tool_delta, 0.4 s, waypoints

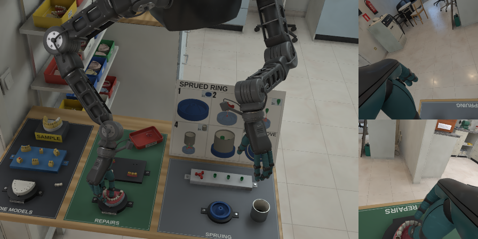R -175 1101 911, 27 94 -23, -64 -1 -77, 6, tips 17 32 124, 16 63 125, 7 43 68, -10 42 61. L 270 889 884, -5 100 -2, -39 0 92, 96, tips 15 12 123, 21 -106 124, 4 -106 125, -13 -107 122. Camera 2053, 4 63 77, 100 -6 0

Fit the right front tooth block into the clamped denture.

R501500499500500500509t498493501i499503500m500499504r500499505 L500500500500500500500
